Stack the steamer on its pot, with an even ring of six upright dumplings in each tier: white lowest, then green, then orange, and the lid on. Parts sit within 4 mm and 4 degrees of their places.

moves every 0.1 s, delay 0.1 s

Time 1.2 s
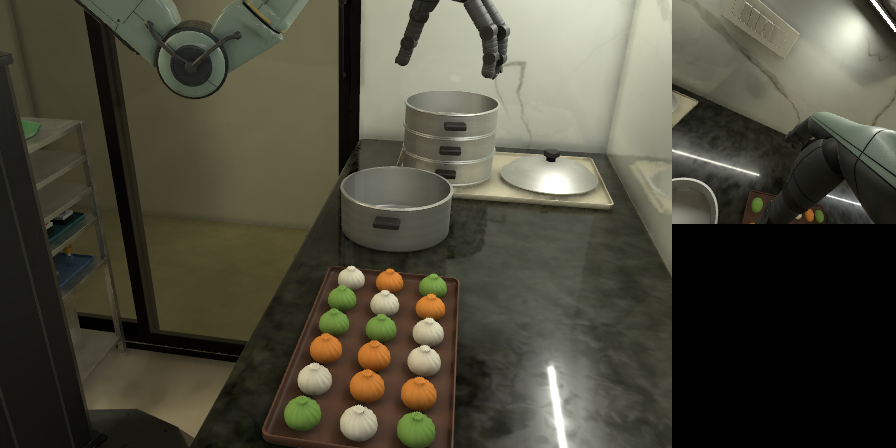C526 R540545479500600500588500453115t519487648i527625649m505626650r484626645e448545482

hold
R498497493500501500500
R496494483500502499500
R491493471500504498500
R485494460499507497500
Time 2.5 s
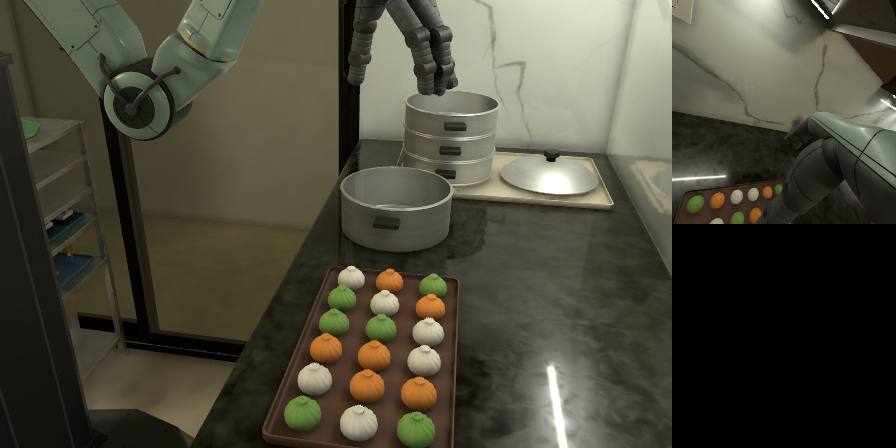C526 R515541433514599494566486426115t519487648i527625649m505626650r484626645e432557465

R464502463498511497500
R462502464499510497500
R461503466499510497500
R461504467499509497500
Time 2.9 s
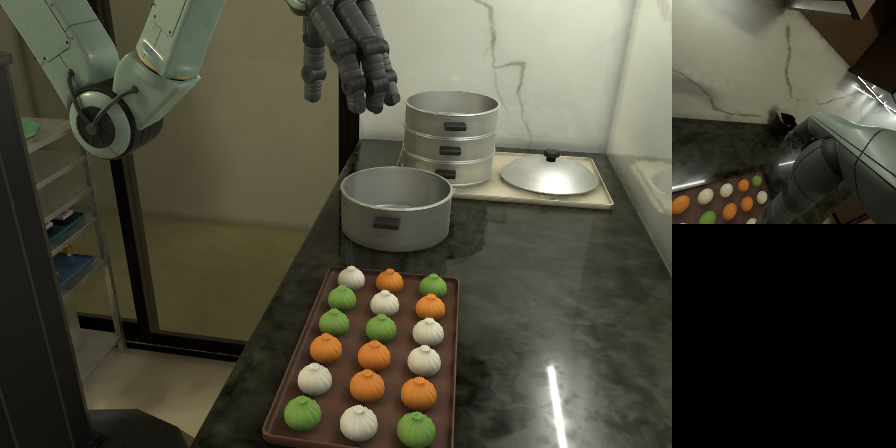C526 R498542417519598490552481417115t519487648i527625649m505626650r484626645e421562461

R464506472499507498500
R470508478499506498500
R481506487499504499500
R493503495
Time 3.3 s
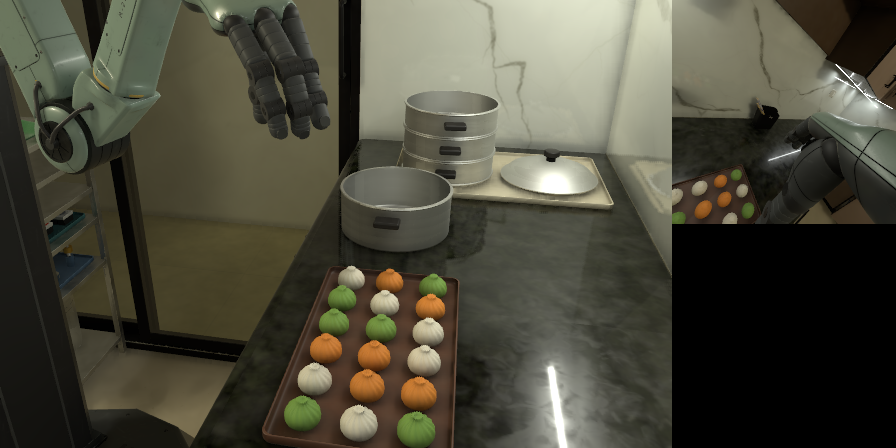C526 R485545407522597488544479413115t519487648i527625649m505626650r484626645e411566459

hold
hold
hold
B500500502
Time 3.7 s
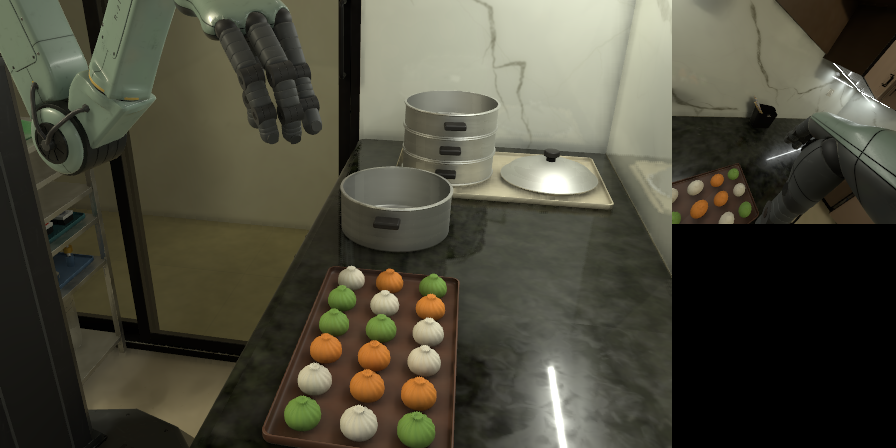C526 R485545406521597487544479413115t519487648i527625649m505626650r484626645e410566460

B500500506
B500500512
B500500518
B500500523
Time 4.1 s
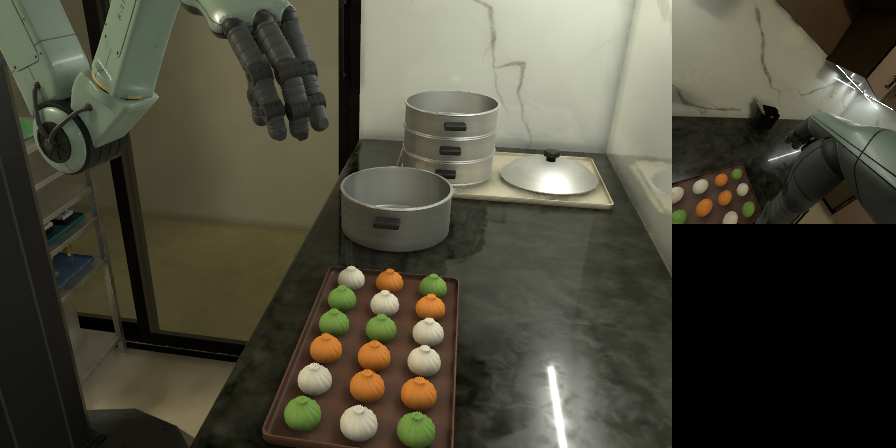C526 R488545411521597488547479414115t519487648i527625649m505626650r484626645e411566461

R500500501 B500500529
B500500535
R500500501 B500500539
B500500544
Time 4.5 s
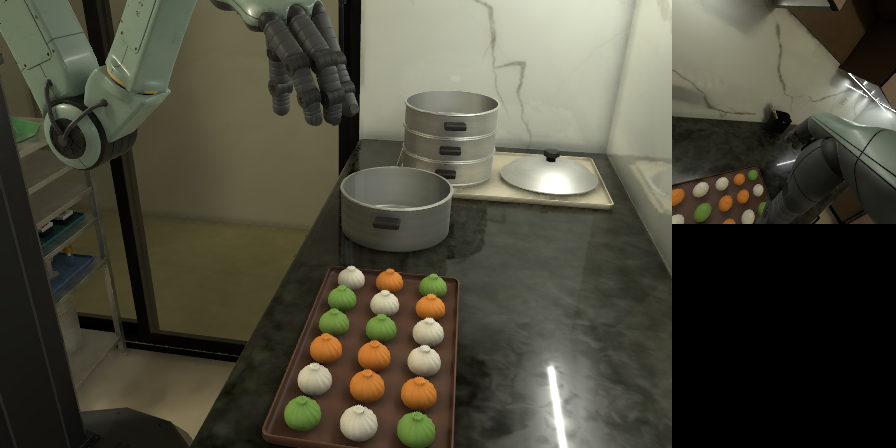C526 R495545424523597490556479420115t519487648i527625649m505626650r484626645e413566467

B500500548
B500500552
B500500555
R500500501 B500500559
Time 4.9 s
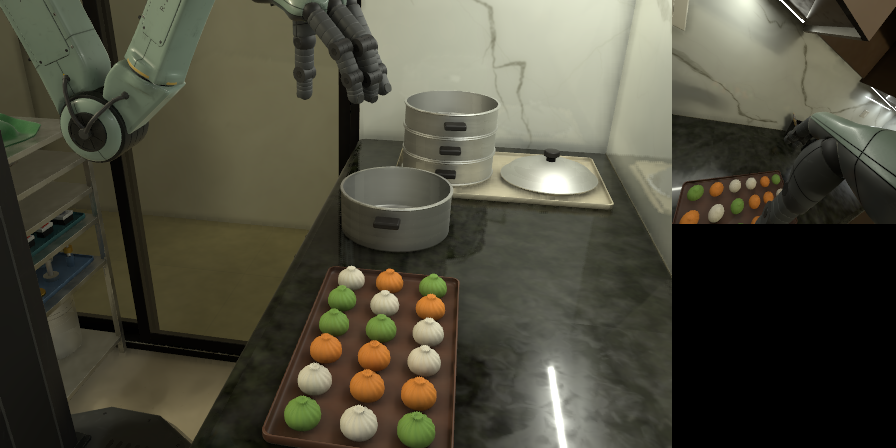C526 R502545446524597494568479430115t519487648i527625649m505626650r484626645e415566475

B500500562
B500500564
B500500565
B500500567
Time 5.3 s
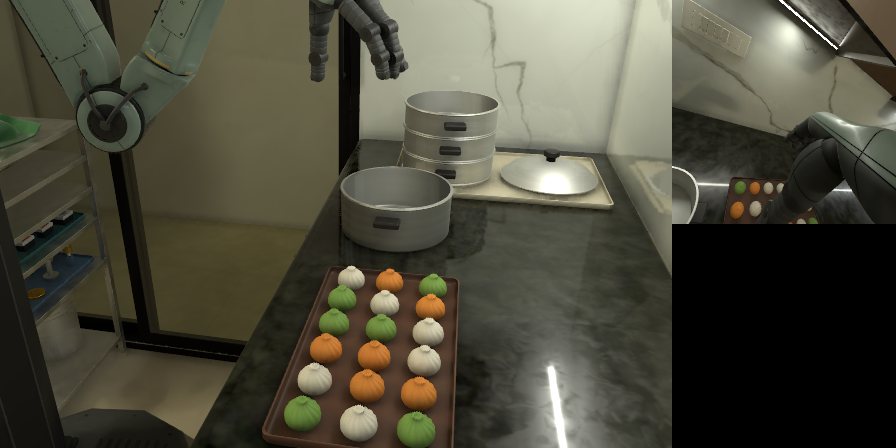C526 R507545475525597499580479444115t519487648i527625649m505626650r484626645e416566486

B500500568
B500500568
B500500568
B500500567
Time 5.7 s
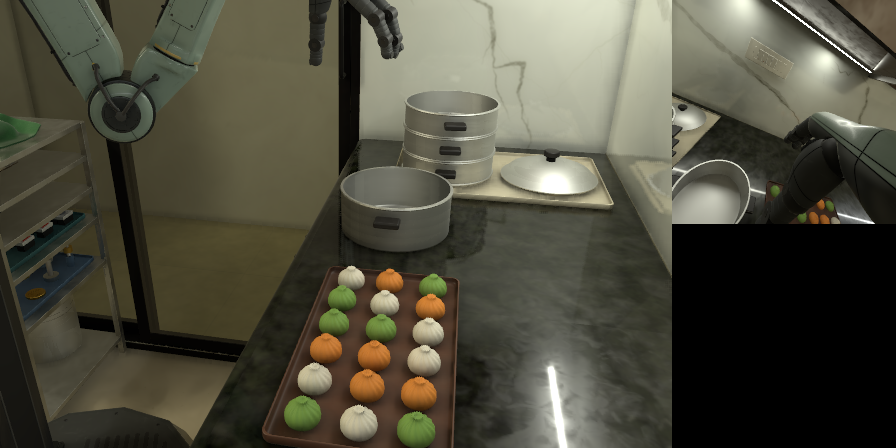C526 R505545506524597504590479463115t519487648i527625649m505626650r484626645e414566497

B500500566
B500500564
B500500562
B500500559
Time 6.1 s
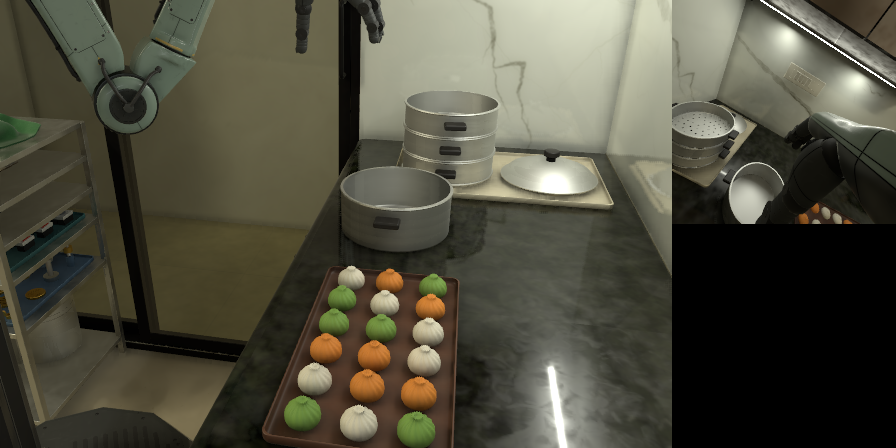C526 R498545534523597508596479481115t519487648i527625649m505626650r484626645e410566508

B500500556
B500500552
B500500549
B500500544
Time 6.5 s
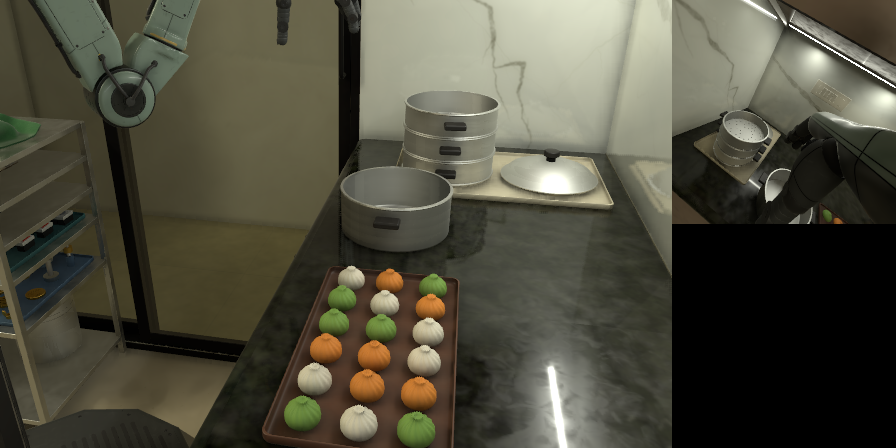C526 R488545556521597512598479497115t519487648i527625649m505626650r484626645e406566515

B500500539
B500500535
R501500499 B500500530
B500500524
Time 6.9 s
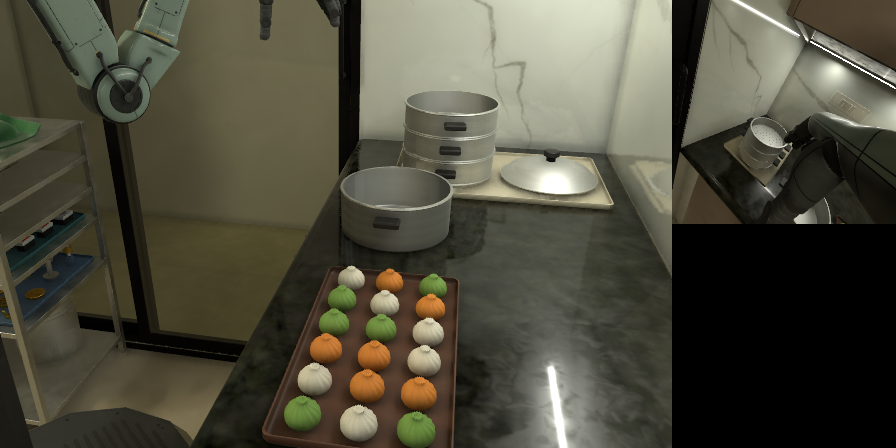C526 R479545570520597514597479508115t519487648i527625649m505626650r484626645e402566520

B500500518
B500500513
R500499499 B500500507
B502500502
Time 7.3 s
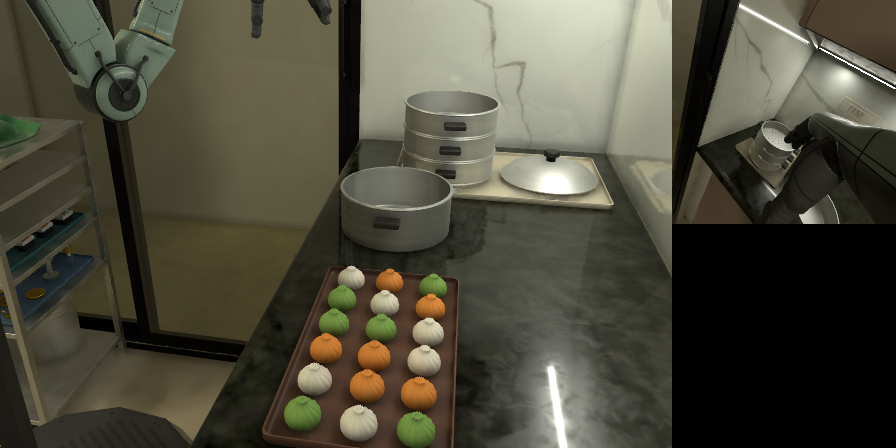C526 R475545574519597515597479512115t519487648i527625649m505626650r484626645e400566522

B509500500
B520500499
B531500499
B540500499
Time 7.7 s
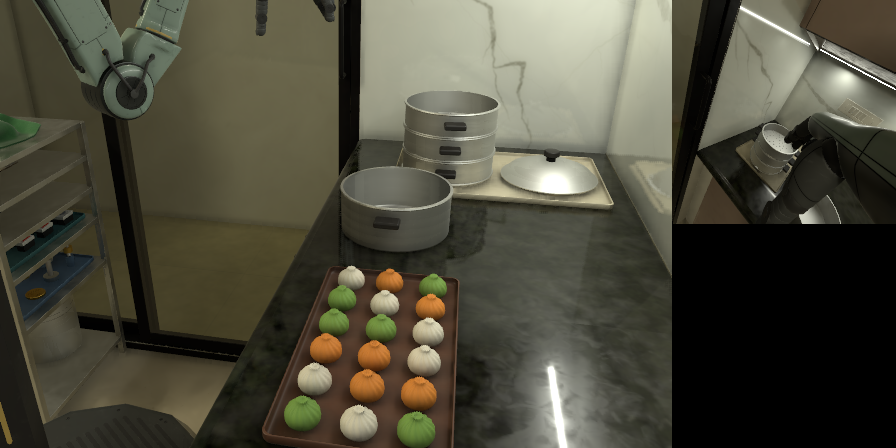C526 R481544579520597516597478512115t519487648i527625649m505626650r484626645e407566527

B547500500
R501501501 B552500500
B555500500
B556500499
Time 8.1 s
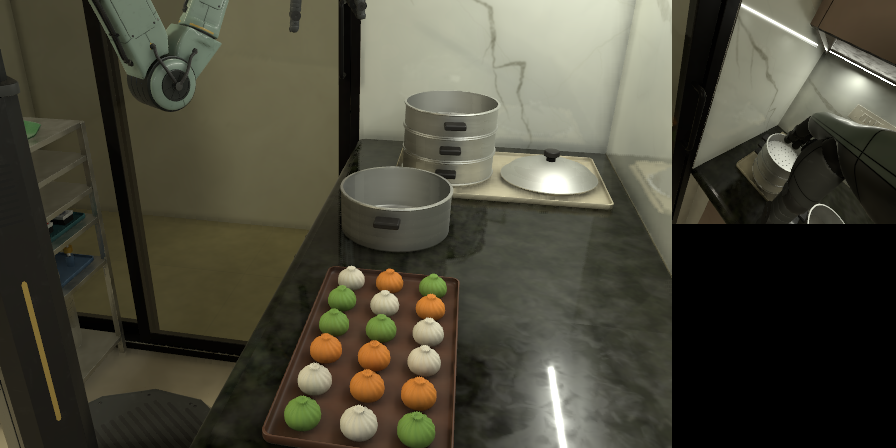C526 R498545595519597516597479512115t519487648i527625649m505626650r484626645e423566542

B554500499
B551500500
B545500500
B536500500
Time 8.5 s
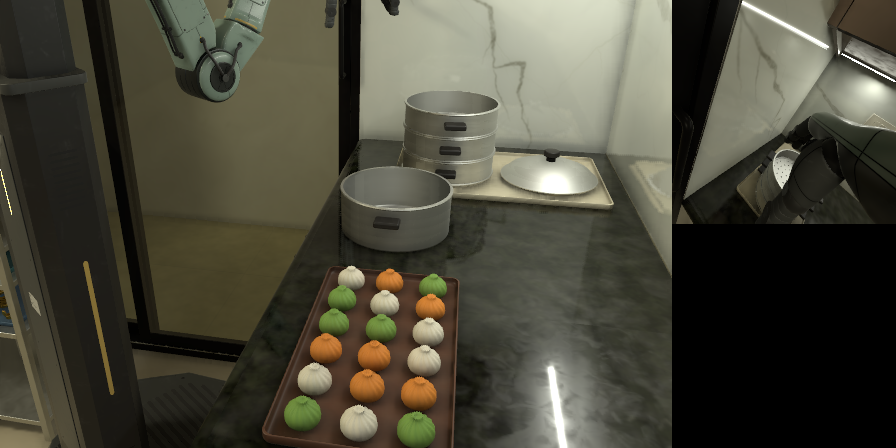C526 R516545611519597515597479512115t519487648i527625649m505626650r484626645e440566558

B526500500
B515500500
B506500498
B501500488
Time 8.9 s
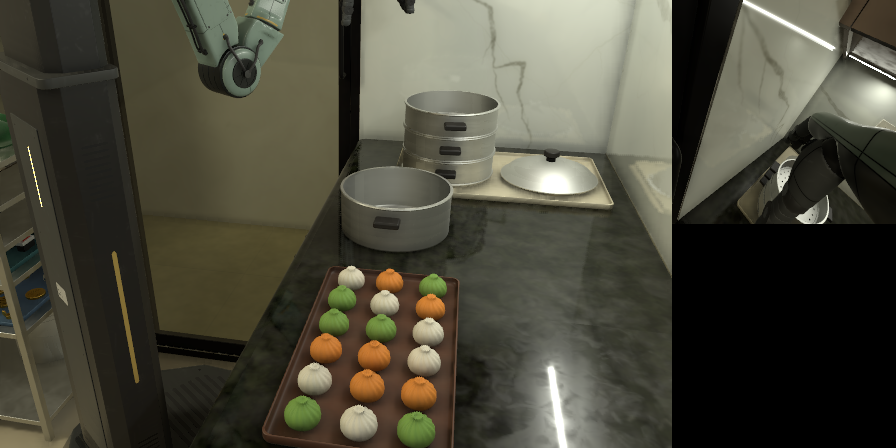C526 R521545616519597515597479512115t519487648i527625649m505626650r484626645e446566563

B499500474
R501500499 B499500461
B500500454
R502500499 B500500454
